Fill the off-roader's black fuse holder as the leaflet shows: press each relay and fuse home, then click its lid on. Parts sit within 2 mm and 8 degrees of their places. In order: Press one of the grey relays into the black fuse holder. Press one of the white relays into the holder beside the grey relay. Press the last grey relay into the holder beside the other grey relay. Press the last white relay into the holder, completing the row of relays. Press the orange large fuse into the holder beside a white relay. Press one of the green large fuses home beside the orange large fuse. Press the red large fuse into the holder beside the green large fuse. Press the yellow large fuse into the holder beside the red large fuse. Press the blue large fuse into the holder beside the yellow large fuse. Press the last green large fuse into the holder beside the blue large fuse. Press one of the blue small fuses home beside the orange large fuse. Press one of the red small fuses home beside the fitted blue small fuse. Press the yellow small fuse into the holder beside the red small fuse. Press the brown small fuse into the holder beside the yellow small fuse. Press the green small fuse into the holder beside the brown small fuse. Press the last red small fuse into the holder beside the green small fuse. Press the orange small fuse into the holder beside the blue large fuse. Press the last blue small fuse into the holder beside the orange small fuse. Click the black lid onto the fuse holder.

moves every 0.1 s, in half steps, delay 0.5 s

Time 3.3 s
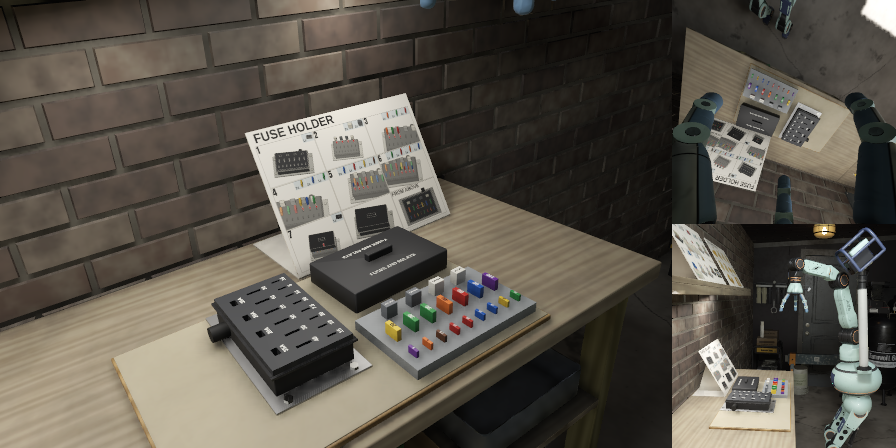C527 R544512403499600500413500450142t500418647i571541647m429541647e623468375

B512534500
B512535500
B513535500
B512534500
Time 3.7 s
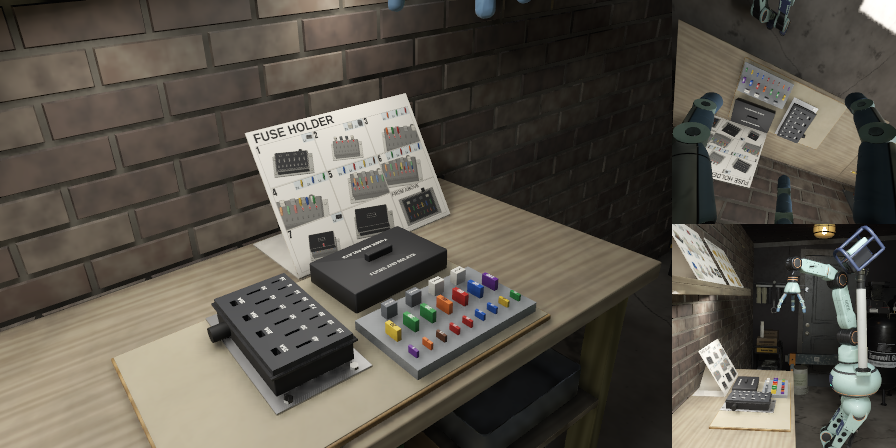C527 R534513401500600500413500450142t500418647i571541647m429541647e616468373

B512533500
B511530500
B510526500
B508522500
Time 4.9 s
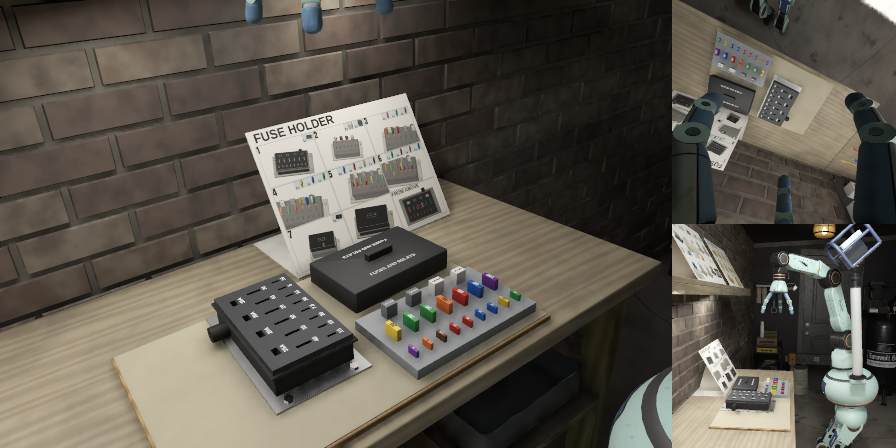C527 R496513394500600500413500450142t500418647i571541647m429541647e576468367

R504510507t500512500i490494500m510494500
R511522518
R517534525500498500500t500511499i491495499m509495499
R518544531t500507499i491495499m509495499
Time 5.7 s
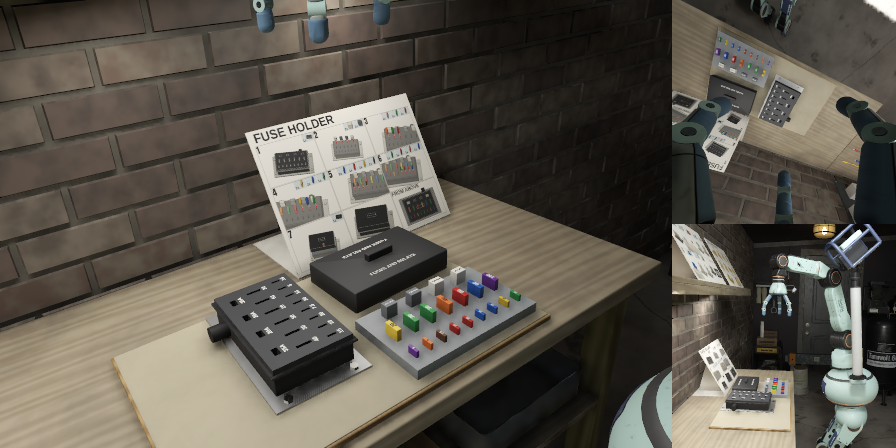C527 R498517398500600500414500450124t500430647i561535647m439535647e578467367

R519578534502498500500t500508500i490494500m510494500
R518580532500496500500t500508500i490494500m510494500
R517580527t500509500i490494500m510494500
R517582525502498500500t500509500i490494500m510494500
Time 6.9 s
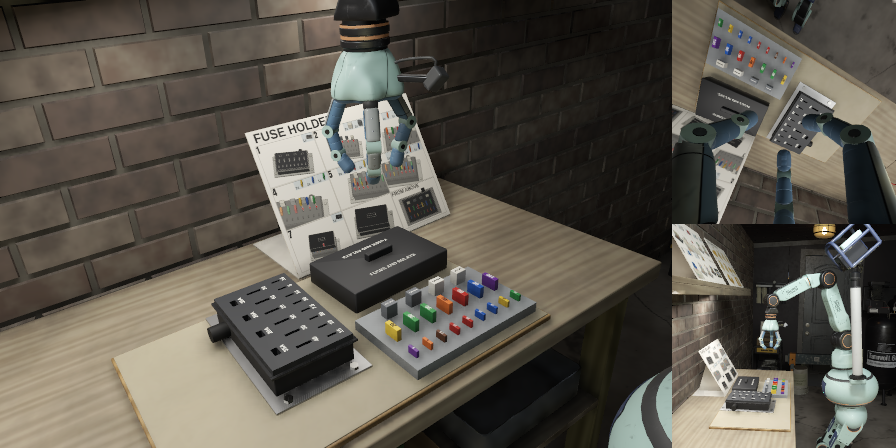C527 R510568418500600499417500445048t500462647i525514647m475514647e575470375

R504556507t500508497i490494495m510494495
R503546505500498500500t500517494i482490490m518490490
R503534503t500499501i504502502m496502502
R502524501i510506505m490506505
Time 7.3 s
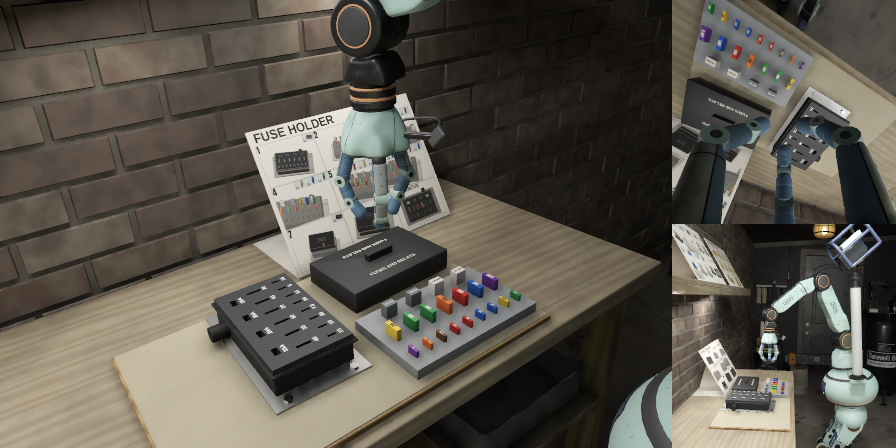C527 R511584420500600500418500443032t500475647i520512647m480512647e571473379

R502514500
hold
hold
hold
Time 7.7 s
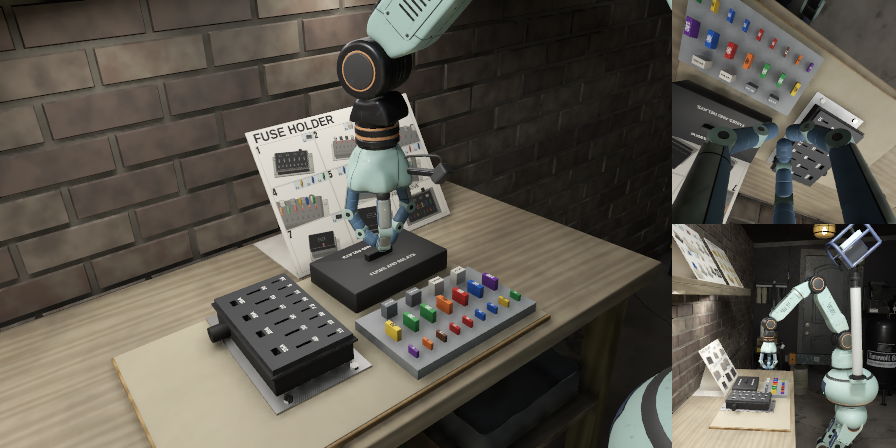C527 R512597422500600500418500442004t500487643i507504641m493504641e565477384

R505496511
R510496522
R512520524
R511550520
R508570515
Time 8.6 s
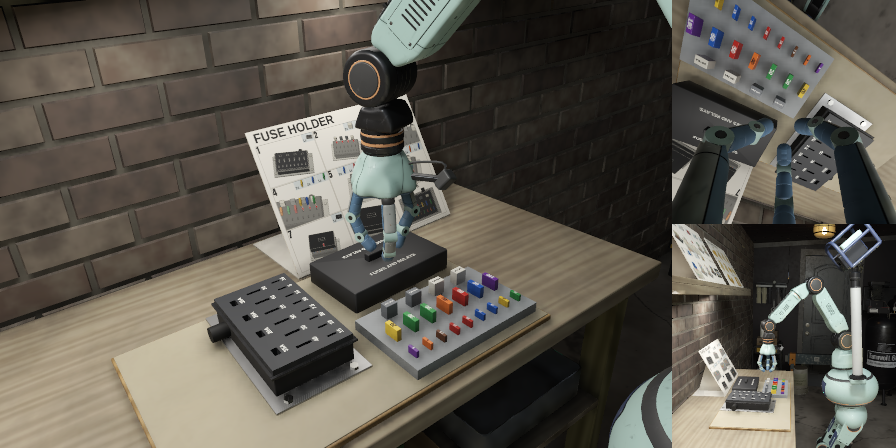C527 R514601426500600500418500442029t500477647i519511647m481511647e563480389

R500526500
R500512500
R500504500
hold
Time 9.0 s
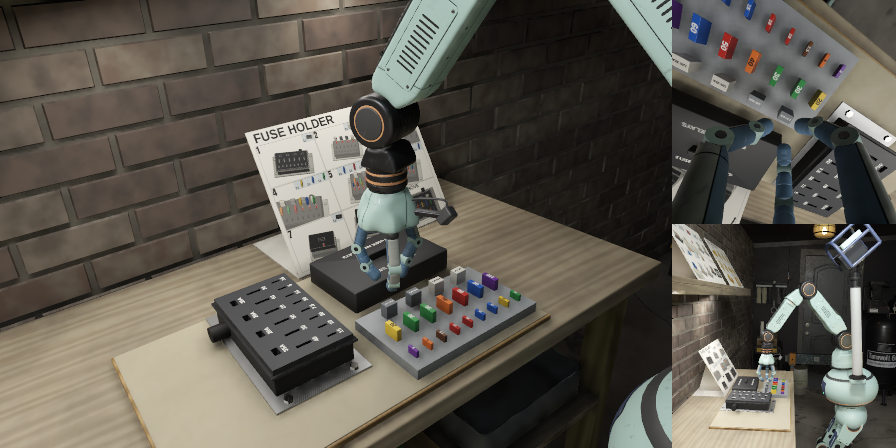C527 R515616428500600500418500442029t500477647i519511647m481511647e557487395

hold
R500510500
R502522500
R502524500
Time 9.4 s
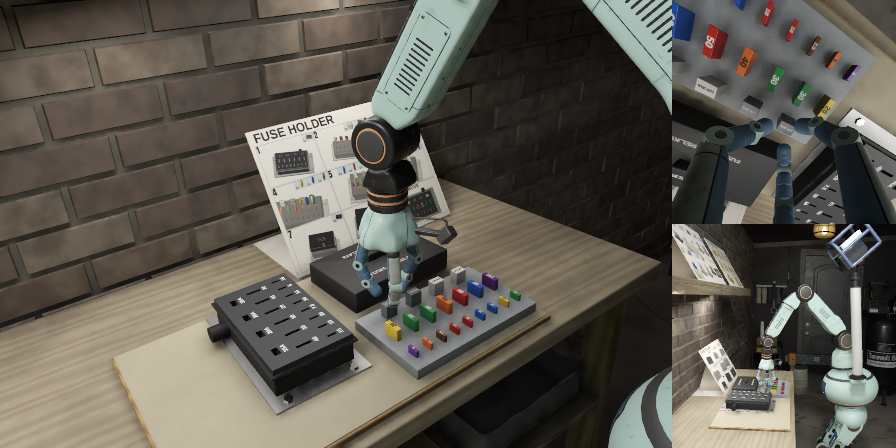C527 R515621428500600500418500442029t500477647i519511647m481511647e555489396

R500518500
R500508500
R500502500
hold
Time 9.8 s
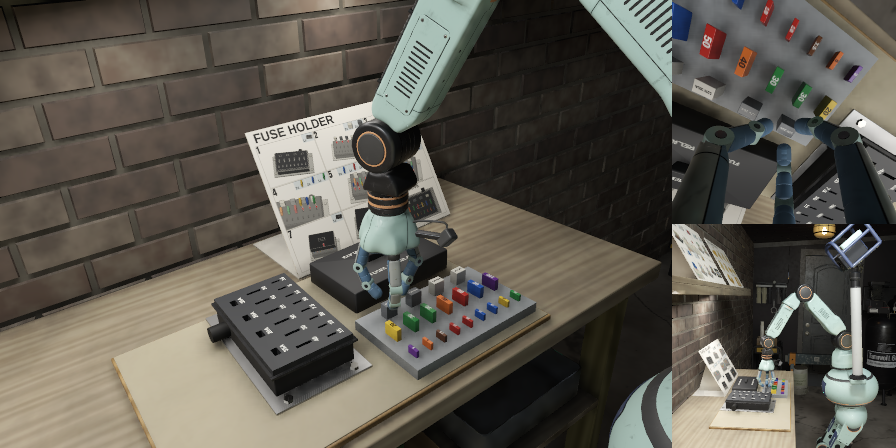C527 R516623428500600500418500442029t500477647i519511647m481511647e554490397

hold
Rt500505500i495497500m505497500
hold
Rt500505500i495497500m505497500
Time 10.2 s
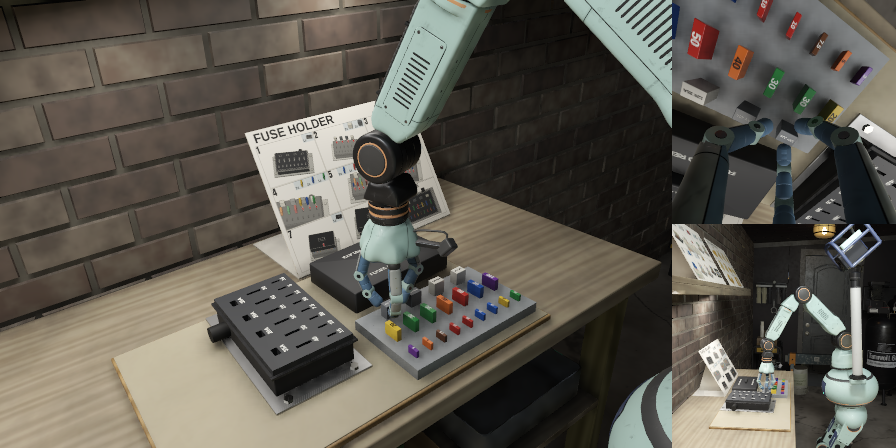C527 R516626428500600500418500442029t500477647i519511647m481511647e553491398

Rt500505500i495497500m505497500
Rt500505500i495497500m505497500
Rt500505500i499500499m501500499
Rt500505498i492496496m508496496
Rt500516491i477487485m523487485
Rt500525483i466481473m534481473
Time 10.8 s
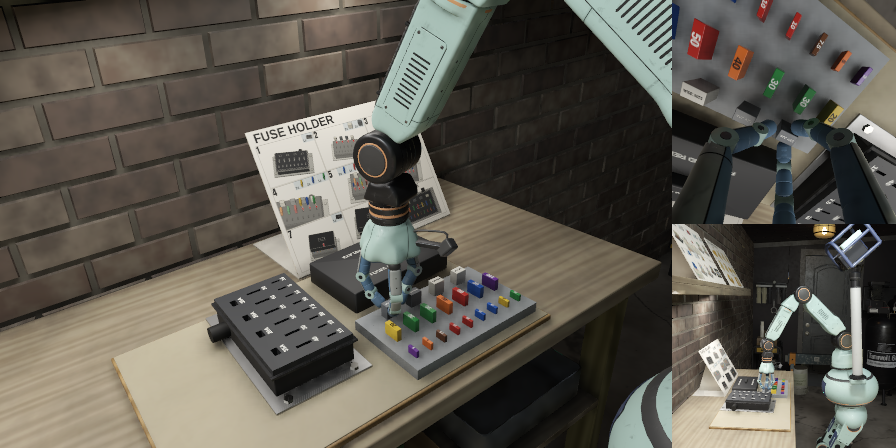C527 R516626428500600500418500442020t500482647i515509647m485509647e553491398

Rt500527481i464480468m536480468
hold
Rt500525483
hold
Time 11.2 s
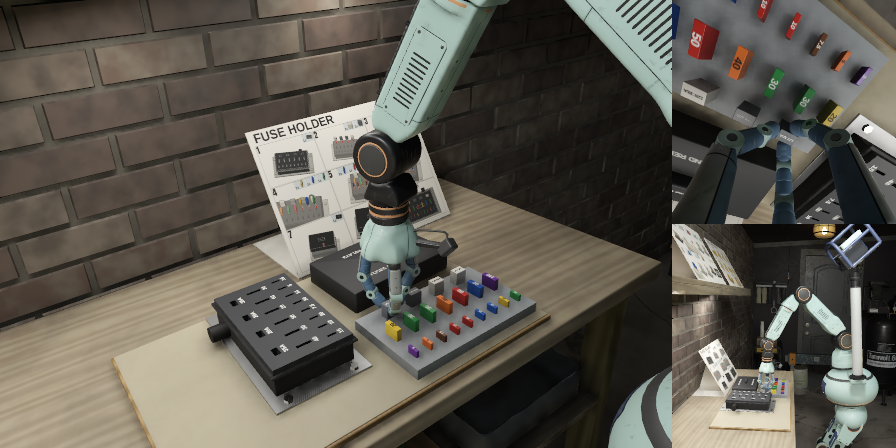C527 R516626428500600500418500442014t500486647i514508647m486508647e553491398

hold
hold
hold
R500492500
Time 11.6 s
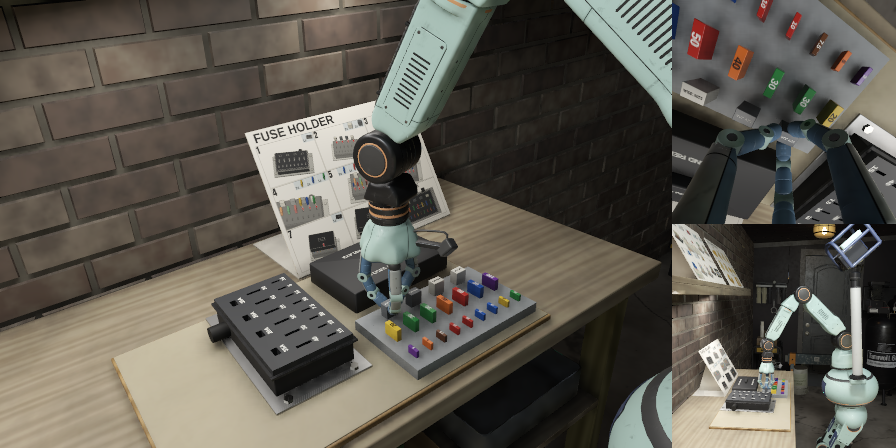C527 R516626428500600500418500442010t500489645i512506646m488506646e553491398

R500476500
R496454499500494500500
R489434499500482502500
R470422495499470502500
R446416491498458500500i464482469m536482469
R424428486496446501500
R407446484496440501500
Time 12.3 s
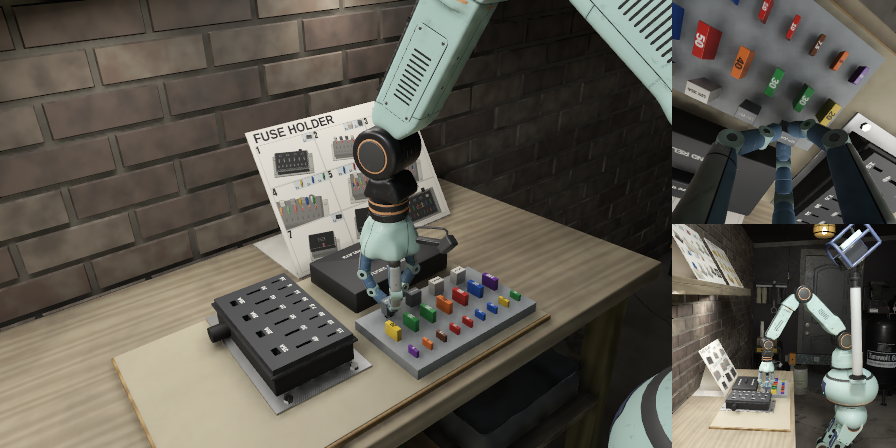C527 R515622428500600500419500442010t500489645i512506646m488506646e555488396

R397466483496438501500
R392486480496440501500
R394498481496444501500
R403502483496452501500
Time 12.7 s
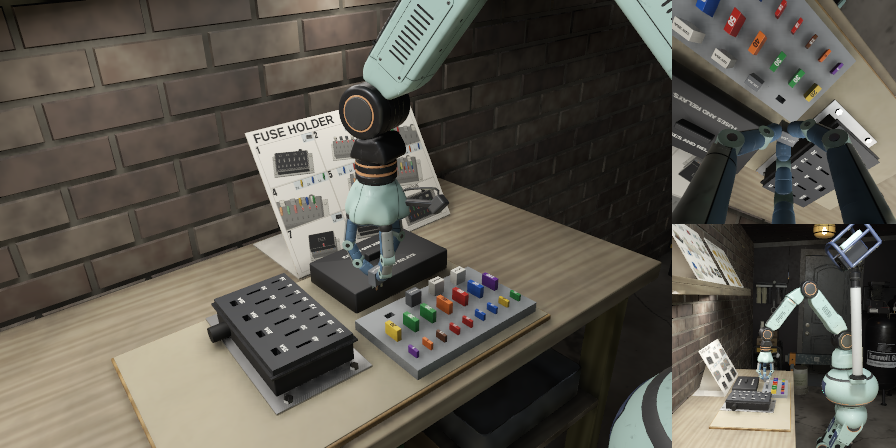C527 R509607427499600500433499426010t500489645i512506646m488506646e558483391

R418504486496464501500
R433508486499474502500
R452512491499484502500
R474516494500492502500
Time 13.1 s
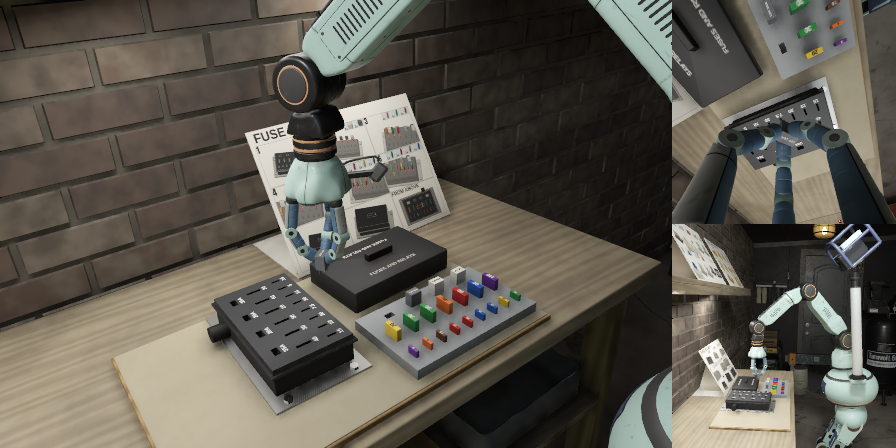C527 R484599422500600496478496402010t500489645i512507646m488507646e546491389

R489514499500496502500
R496506501
hold
R500500500t500524484i463483468m537482468
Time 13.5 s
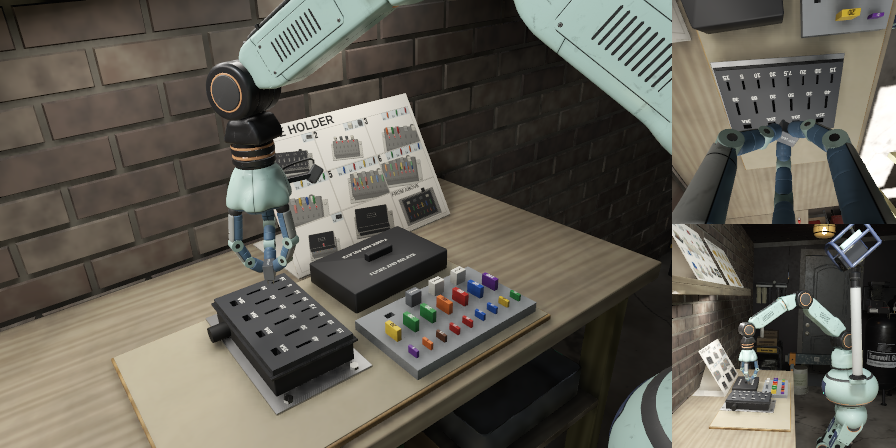C527 R467600419501600494504494400010t500489645i512507646m488507646e536501389

hold
R500498492500496500500
R499496480500486500500
R498502468500470500500
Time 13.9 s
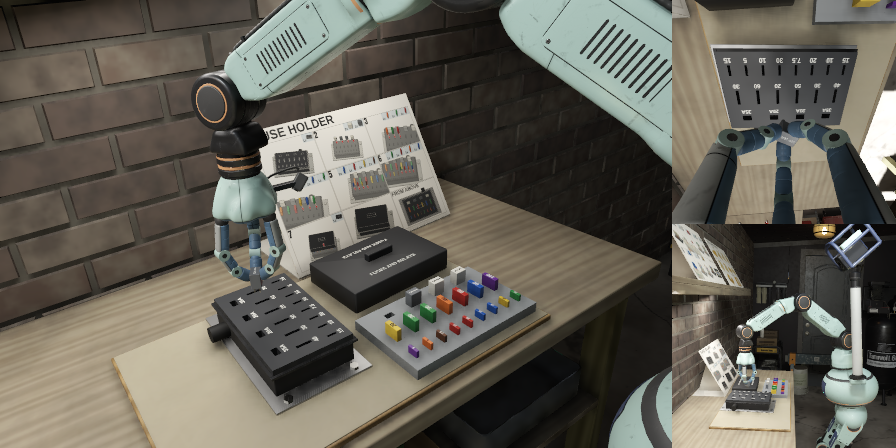C527 R465602418501600494507494400010t500489645i512507646m488507646e535502389

R497516462500454500500
R498530468500448500500
R499542480500450498500
R500542492500462500500
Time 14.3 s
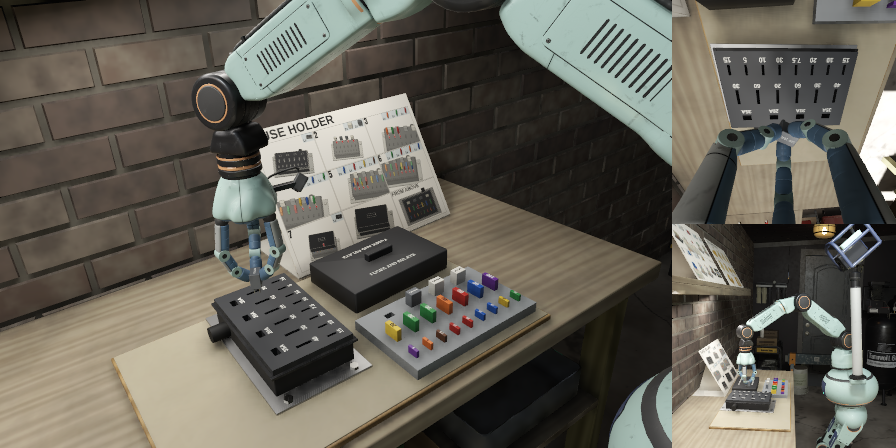C527 R465602417501600494509494401010t500489645i512507646m488507646e535502388

R499532496500476500500
R500518498500490500500
hold
Rt500523485m538483468
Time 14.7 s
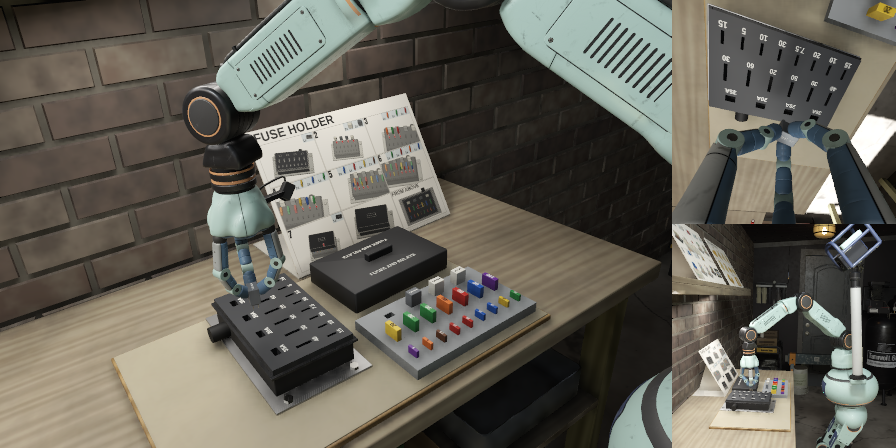C527 R464606410503600495542494409010t500489645i512507646m488507646e533503385

hold
hold
R502508500499500502500
R504516499
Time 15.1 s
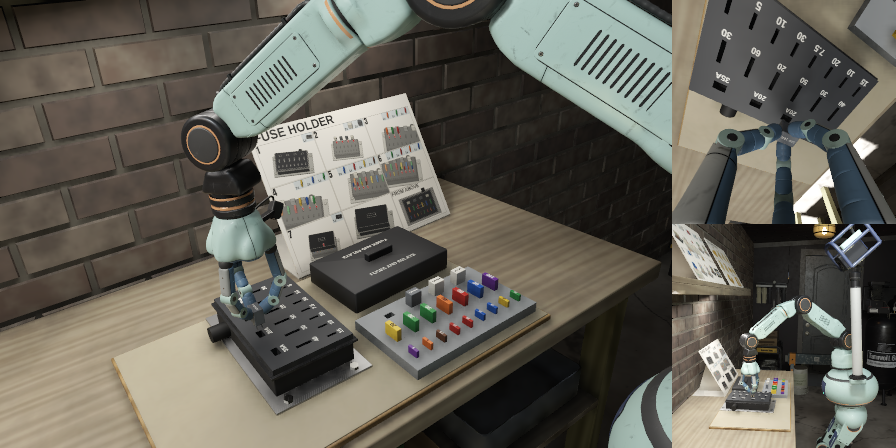C527 R464612409504600495556494417010t500489645i512507646m488507646e531505386

R502516501
R500514502
R500512500
R502512500
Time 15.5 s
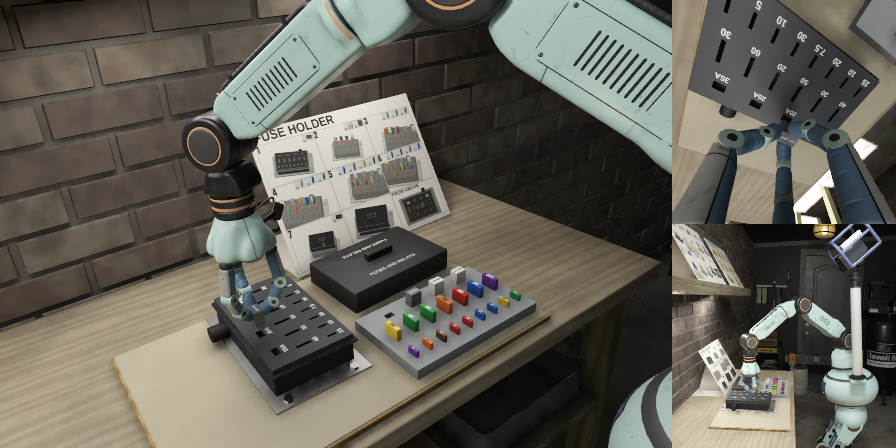C527 R464612409503600495555494417010t500489645i512507646m488507646e531505386

R502516500
R500520500
R500522500
R501526498t500522486i463484469m537484469
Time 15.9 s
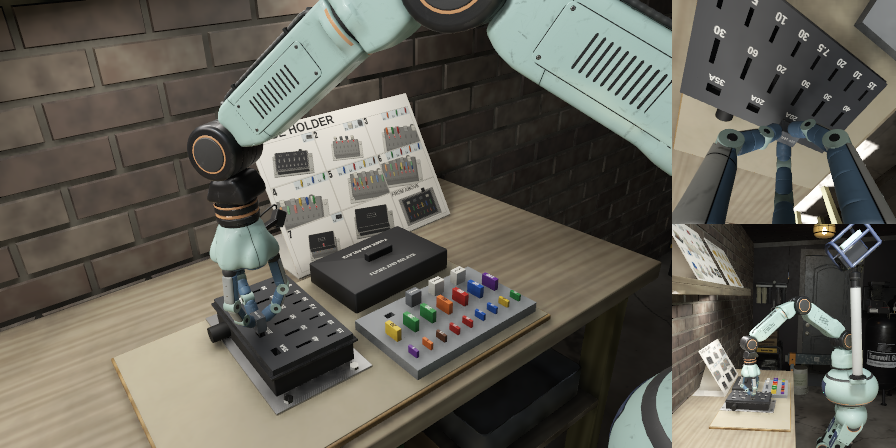C527 R465616409503600495556494417010t500489645i512507646m488507646e531507386

hold
R502516500t500524483i465480470m535480470
R500508500
R500498500
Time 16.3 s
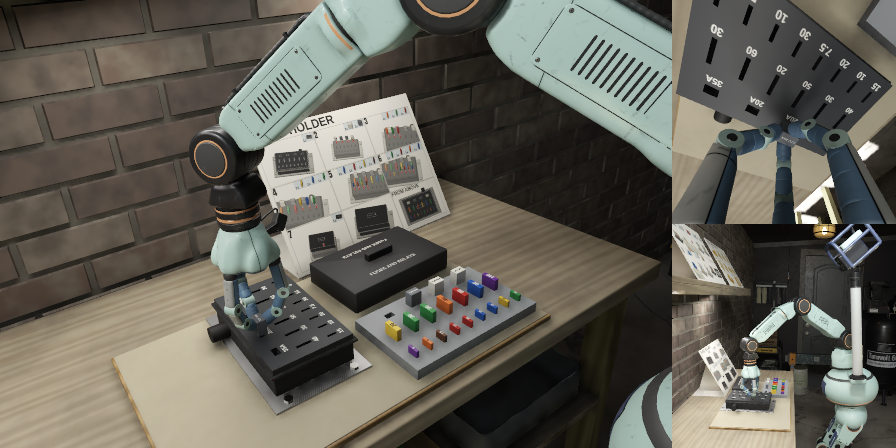C527 R465617409502600495556494417010t500489645i512507646m488507646e530507387

R500496500
hold
hold
Rt500513493i480489488m520489488
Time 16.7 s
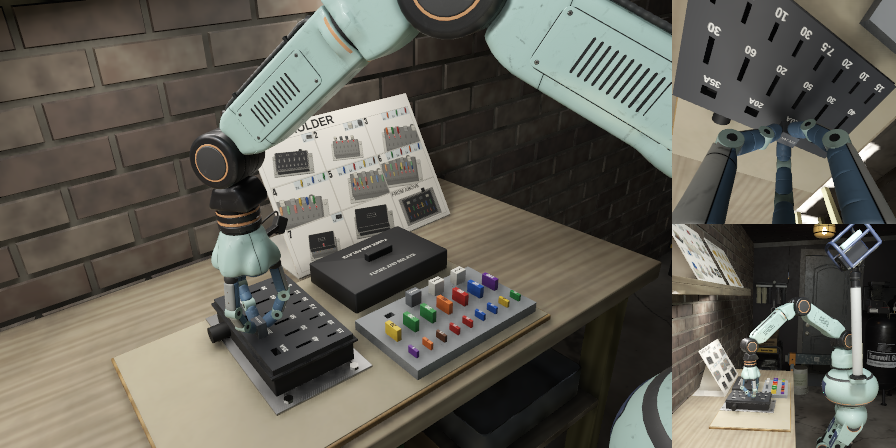C527 R465618409503600494555494417010t500489644i512506646m488506646e530508387

Rt500501500i499500500m501500500
Rt500498500i502501500m498501500
Rt500496499i503502499m497502499
Rt500493500i505503499m495503499
Rt500491501i506504500m494504500
Rt500494501i504503500m496503500
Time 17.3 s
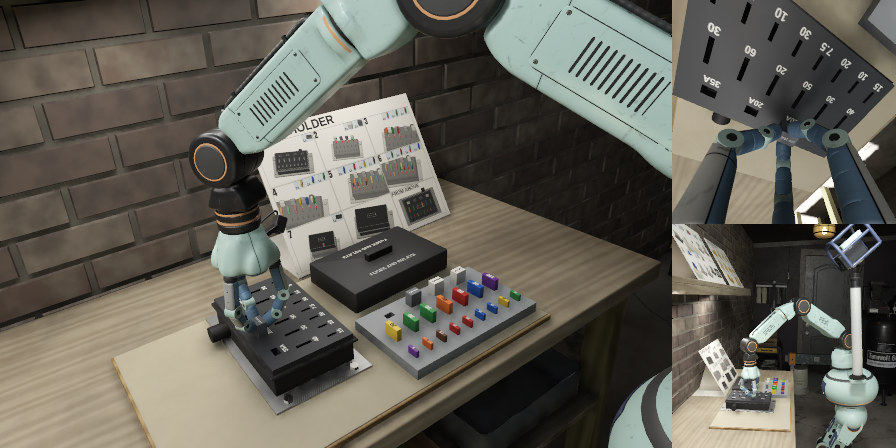C527 R465617409503600495555494417011t500489645i513506646m487506647e530507387

Rt500497501
R500492500i500501500
R500476500
R514464505500506500500m501500500
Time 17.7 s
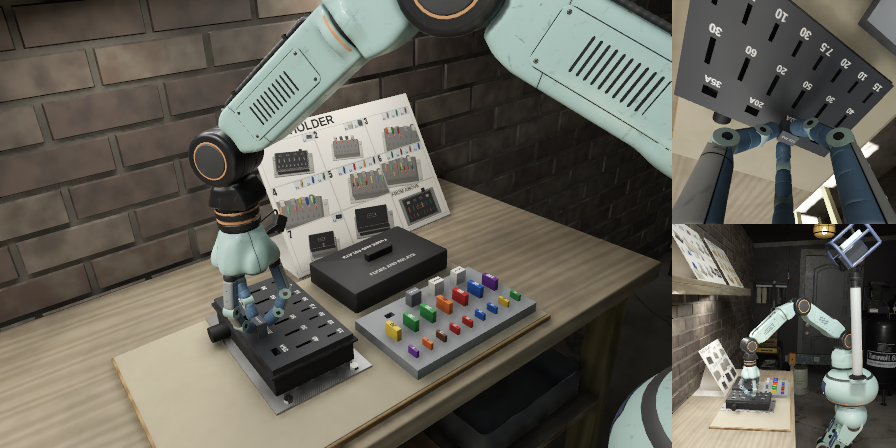C527 R465617409503600495555494417021t500483645i517509646m483509646e530507387

R539464517500516500500
R568474532500530500500
R589488542502544500500
R598496545502554500500
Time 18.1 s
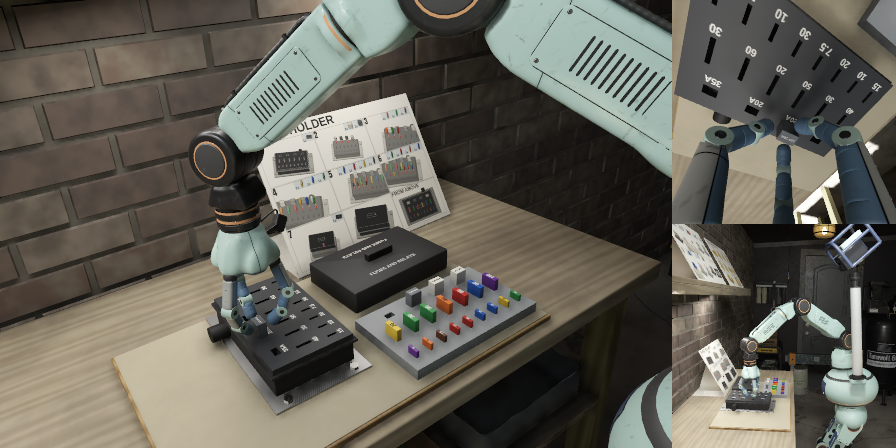C527 R465616409503600495555494417029t500478646i520511646m480511646e531506386

R600498545502560500500
R596500544502562500500
R589500542504562499500
R586500540503564497500
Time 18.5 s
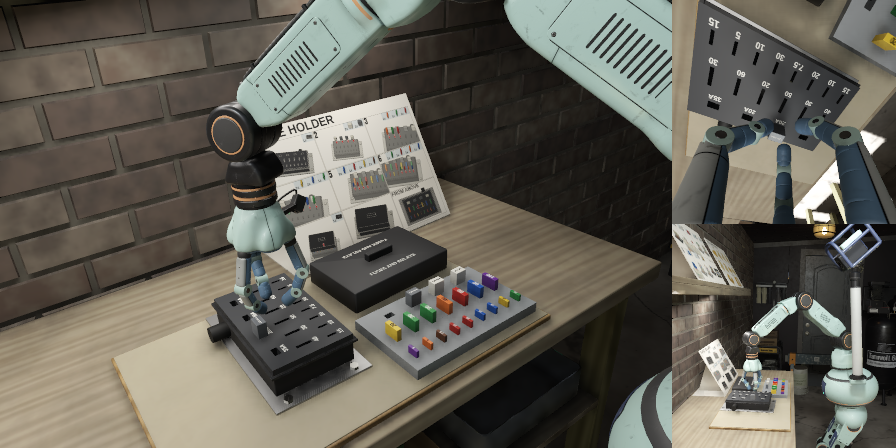C527 R473610413502600494544494411029t500478646i520512646m481511646e537499387

R586500540501562498500
R589502542501562498500
R593506543503562497500
R591514541503558497500
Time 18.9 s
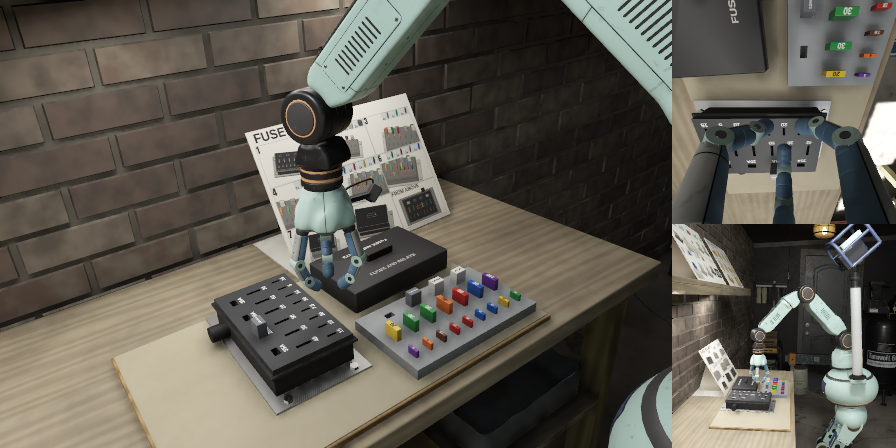C527 R494609423499600496502496400029t500478646i520512646m481511646e550490391

R582524539501550496500
R568530532501538496500
R553534524501528498500
R534534514502518500500
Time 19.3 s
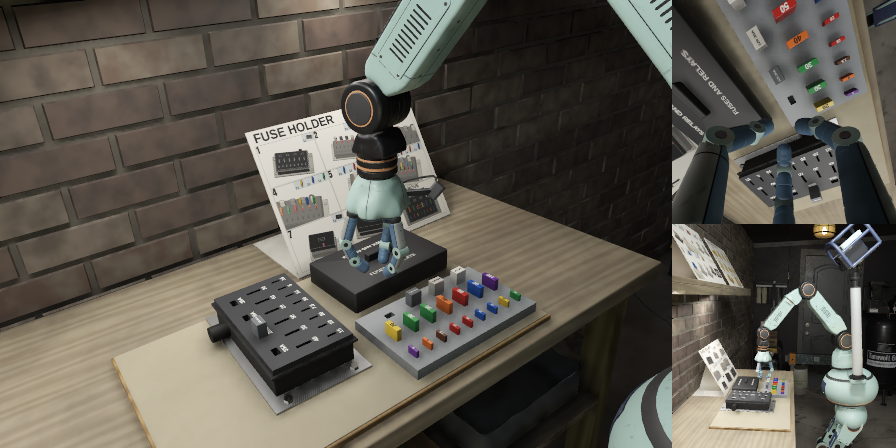C527 R516610433498600498449498414029t500478646i520512646m481511646e562484395

R517528508502510500500
R505520503500506498500
hold
R500502500
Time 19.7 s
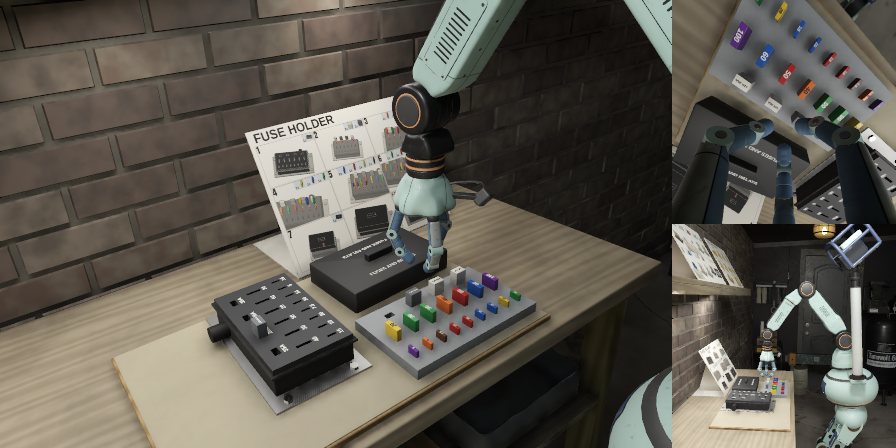C527 R533615441500600500423499436029t500478646i520512646m481511646e567485401

hold
hold
R500512500
R502522500502498501500
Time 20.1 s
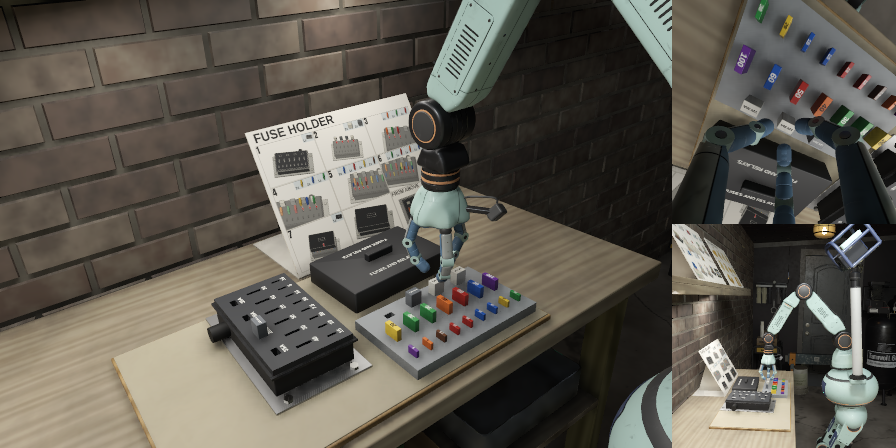C527 R537621443500600500418500443029t500478646i520512646m481511646e566487404

R502524500
R502518500
R500510500
hold
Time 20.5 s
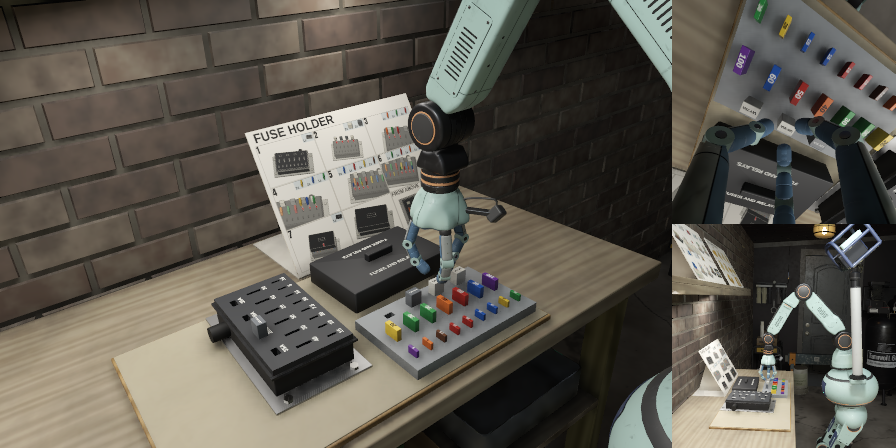C527 R537622443500600500418500442029t500478646i520512646m481511646e566488404

hold
hold
Rt500504500i496498500m503498500
hold
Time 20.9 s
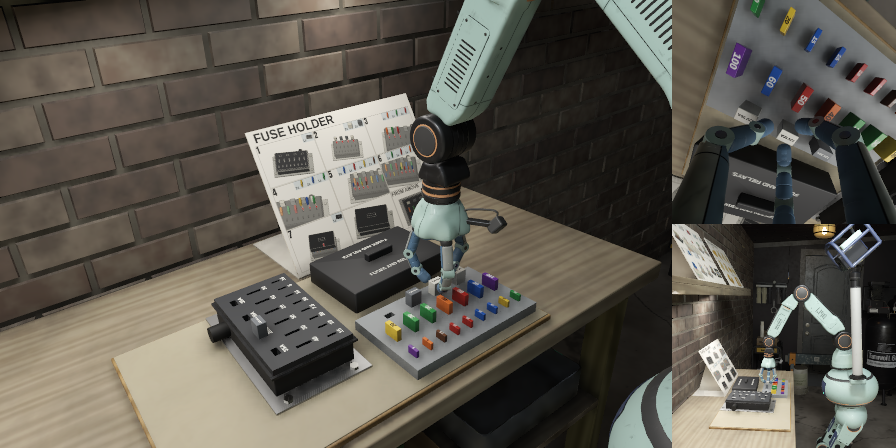C527 R537626443500600501419500442029t500478646i520512646m481511646e565490406

Rt500504500i496498500m503498500
Rt500504500i496498500m504498500
Rt500504500i496498500
Rt500504500i496497500m504498500
Rt500504500i501500500m499500500
Rt500504500i501500500
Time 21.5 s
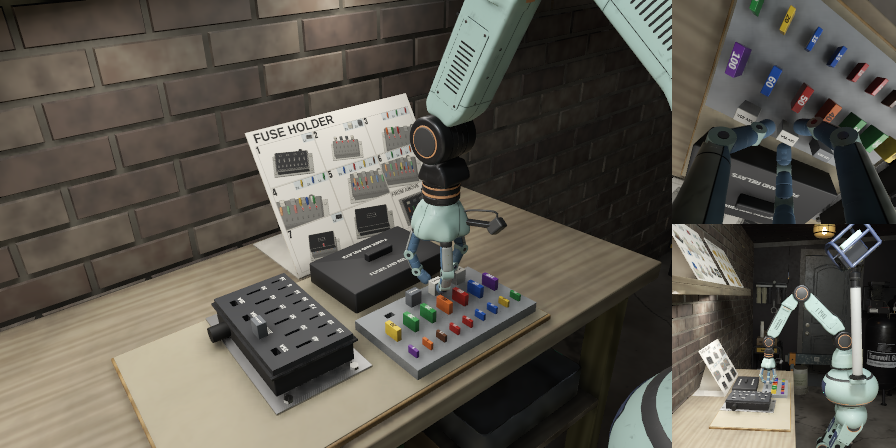C527 R537626443500600501419500442022t500481646i517510646m483510646e565490406

Rt500505498i491495496m509495496
Rt500515491i477487486m523487486
Rt500524483i467481473m533481474
Rt500525482i466481471m534482472
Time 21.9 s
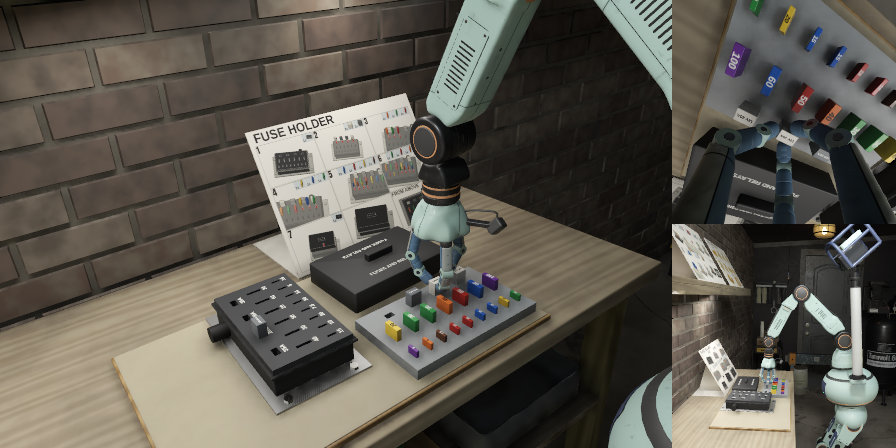C527 R537626443500600501419500442016t500486646i514508647m485508647e565490406

hold
hold
Rt500523484
hold
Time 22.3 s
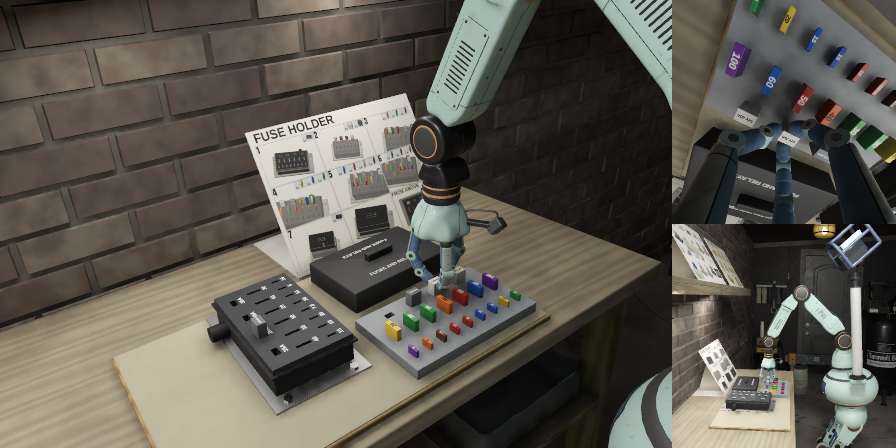C527 R537626443500600501419500442010t500490645i513506646m487506646e565490406

hold
hold
R500492500
R500476500
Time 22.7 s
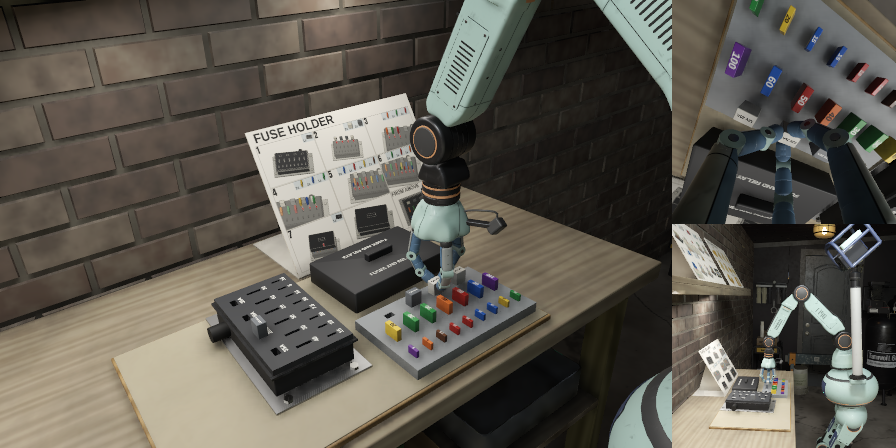C527 R537626443500600501419500442008t500491644i512506645m488506645e565490406

R492456494500494500500
R477442483498482500500
R455438470498468500500
R431444455498454500500
R416456447498444500500t500522485i466483471m533482472
R412470446496440501500
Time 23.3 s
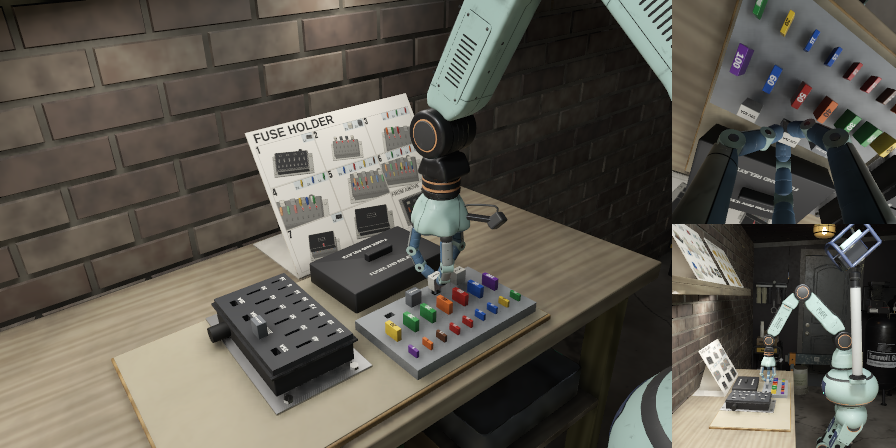C527 R536621442500600501420500440008t500491644i512506645m488506645e566487403

R414480443497436503500
R416488445497436503500
R416494447496438501500
R416498445496438501500
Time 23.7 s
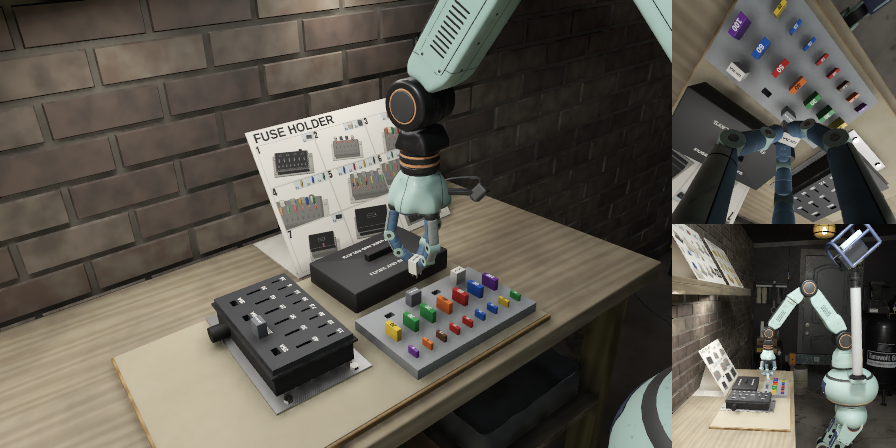C527 R525609435499600500438499421008t500491644i512506645m488506645e566482395

R416500445496438501500
R414502443496438501500
R412502444498442500500
R418500446498452500500
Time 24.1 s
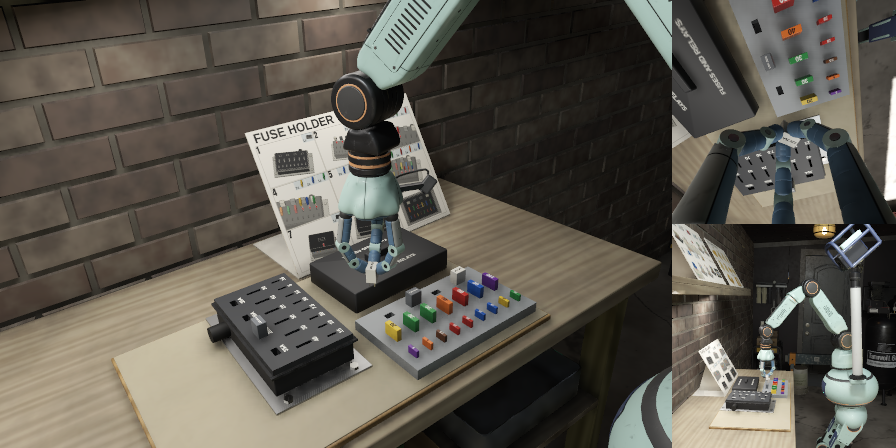C527 R504605421500600497488497401008t500491644i512506645m488506645e557483388

R431502454498462500500
R443508463498472500500
R458512473499482502500
R475516484499490502500
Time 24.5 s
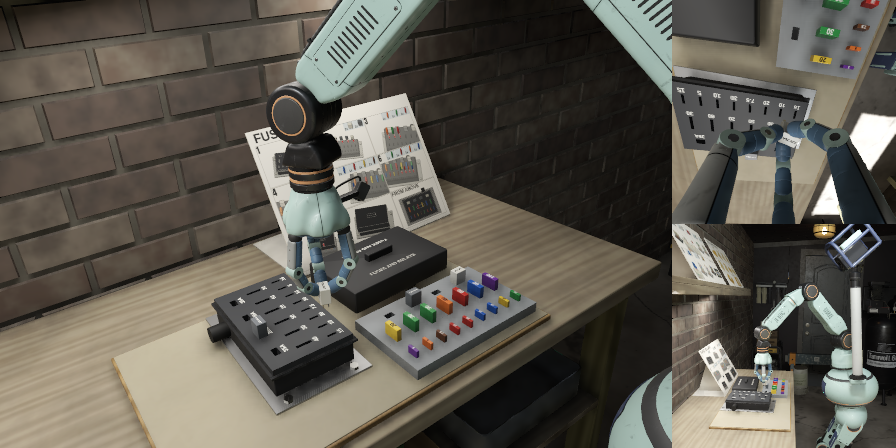C527 R485605408502600496534495406008t500491644i512506645m488506645e546489384

R490514492
hold
hold
hold
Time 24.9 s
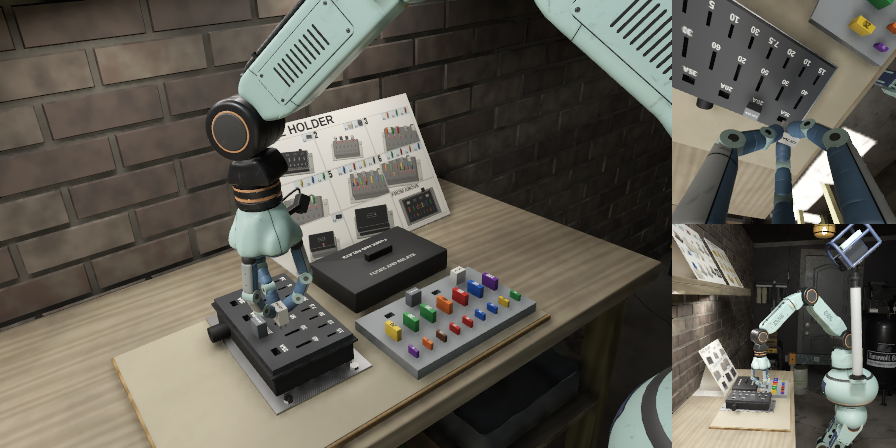C527 R472607400503600495555494416008t500491644i512506645m488506645e538495381

Rt500521486i465483471m534482471
R500502500
R500512500500498500500
R502524501500496500500
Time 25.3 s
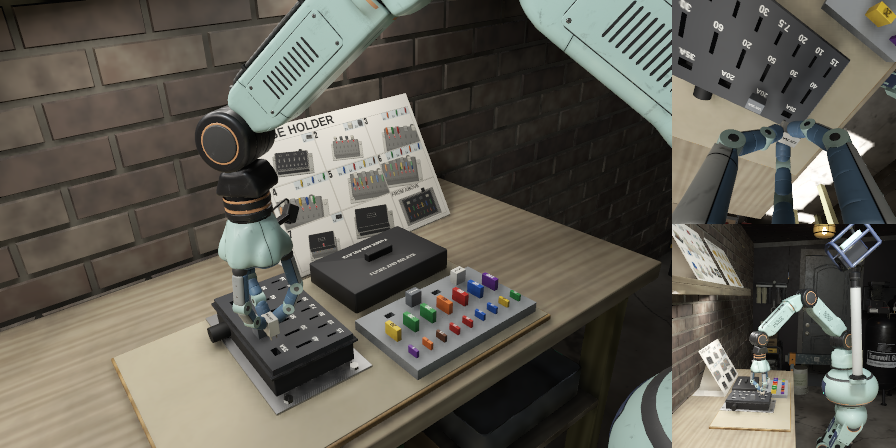C527 R471609399503600495556494417008t500491644i512506645m488506645e536496381

R502526501
R502524500
R502520500
R500514500
R500512500
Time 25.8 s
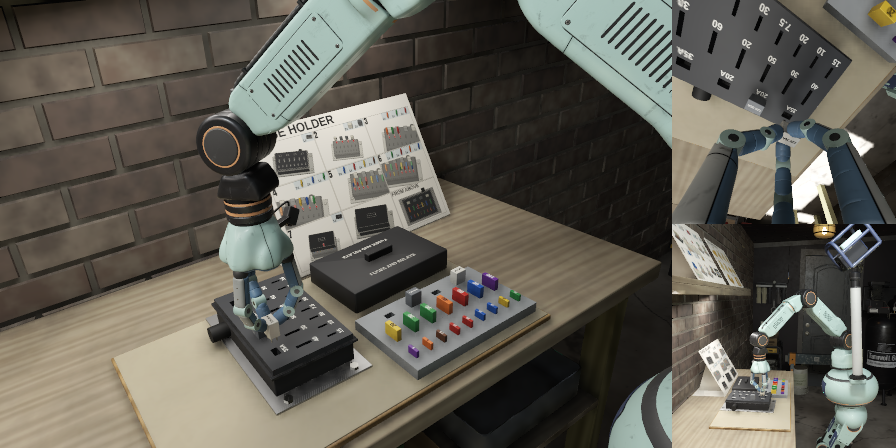C527 R471611399503600495557494418008t500491644i512506645m487506645e536497381

R500514500
R500516500
R500520500
R500522500
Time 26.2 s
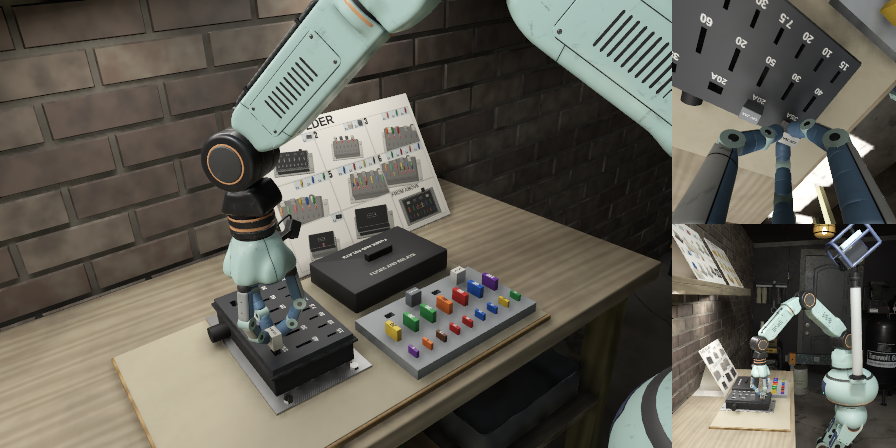C527 R472616399503600495557494418008t500491644i512506645m487506645e534499382

R501524498
R500518498
R500516500t500523484i467482472m533483473
R500506500
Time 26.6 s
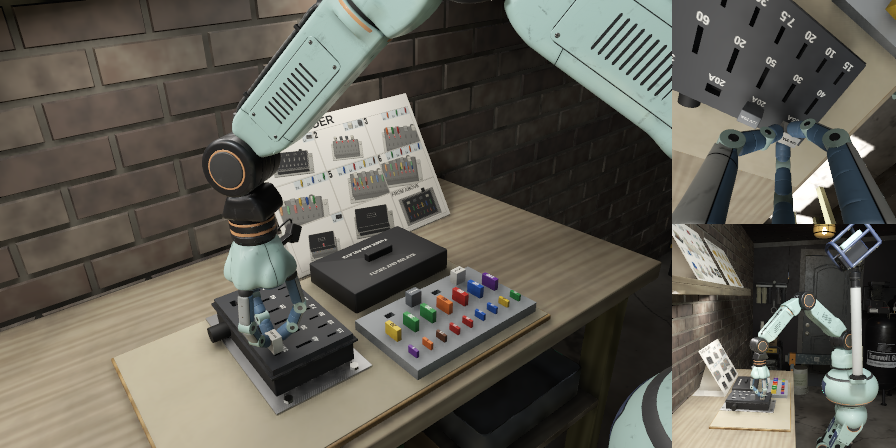C527 R471617399502600495557494418008t500491644i512506645m488506645e533500382

R500498498
R500496498
hold
hold
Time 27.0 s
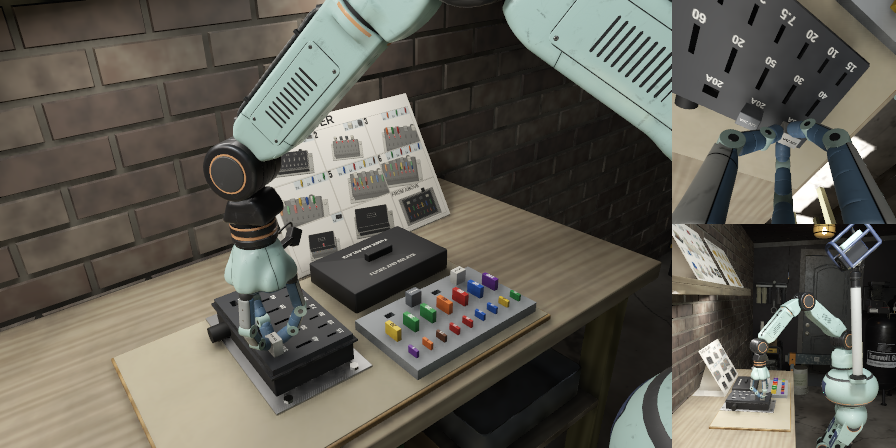C527 R471618399502600495557494418008t500491644i512506645m488506645e533501382

Rt500512493i481490488m519490488
Rt500501500i499500500m501500500
R500498500t500498500i502501500m498501500
Rt500496500i503502500m497502500
Rt500492500i505503500m495504500
Rt500490501i505505500m494505500
